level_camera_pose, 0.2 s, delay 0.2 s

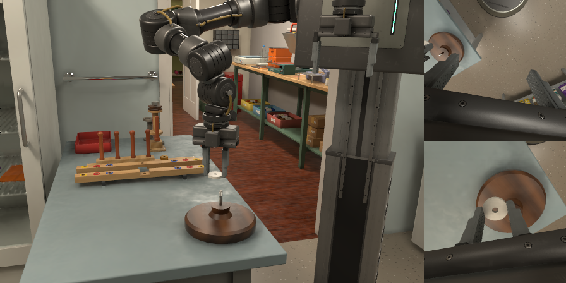R 13 352 961, 0 100 0, 96 0 -27, 36. L 300 85 921, 0 100 0, 87 0 -50, 110. Base. Camera 1300, 0 27 96, 100 -1 0
R503588490500600500596500473036 L575521480500600500587500450110 B500500500

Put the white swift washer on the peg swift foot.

R507588476500600500596500474026
